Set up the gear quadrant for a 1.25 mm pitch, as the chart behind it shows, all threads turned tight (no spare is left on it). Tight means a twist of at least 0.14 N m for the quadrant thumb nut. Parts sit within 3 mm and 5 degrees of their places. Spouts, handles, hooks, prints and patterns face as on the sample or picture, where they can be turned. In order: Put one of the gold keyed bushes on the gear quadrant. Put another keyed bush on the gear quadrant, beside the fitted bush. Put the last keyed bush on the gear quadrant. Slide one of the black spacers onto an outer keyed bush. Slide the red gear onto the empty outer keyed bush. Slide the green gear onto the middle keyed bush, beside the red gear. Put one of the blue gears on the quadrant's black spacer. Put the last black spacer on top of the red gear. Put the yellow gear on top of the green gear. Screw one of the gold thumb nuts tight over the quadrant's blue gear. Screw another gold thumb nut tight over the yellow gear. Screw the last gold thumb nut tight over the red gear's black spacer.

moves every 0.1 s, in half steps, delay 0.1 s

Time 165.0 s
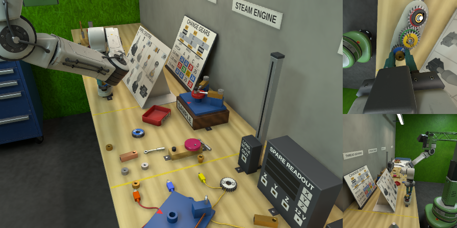C532 R416653562500600500567500574030e447599486

R500500500500388500500
R500500500500386500500
R502498500500386500500
R500500500500386500500
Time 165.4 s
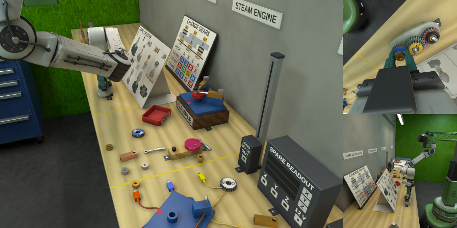C532 R416652562500600500492500600030e450595487

R500500500500386500500
R500498500500386500500
R500498498500386500500e508484503
R500498500500386502500
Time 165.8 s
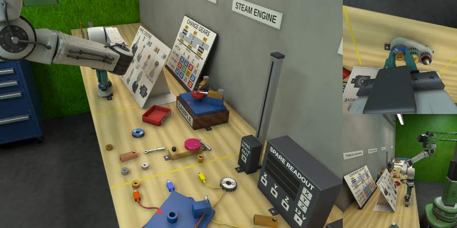C532 R417652562500600500421500561030e452590488

R500500500500386502500
R500500500500386500500
R498500498500386500500
R498498500500384500500
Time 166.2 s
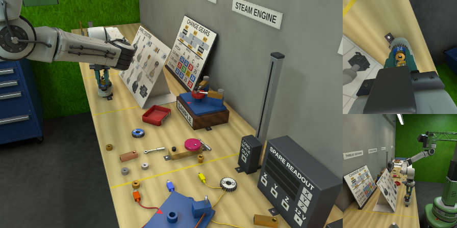C532 R416653562500600500402500482030e454586489

R500498500500384500500e504488501
R500500500500386500500
R500500500500386500500
R500498500500386500500
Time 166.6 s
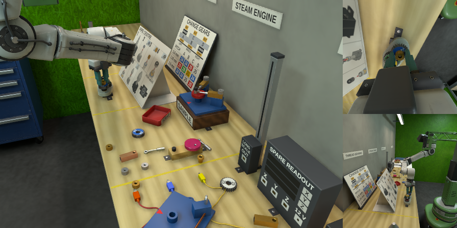C532 R416653562500600500439500421030e455584490

R500498500500386500500
R500498500500386500500
R500500500500386500500e502492502
R500500498498386500500
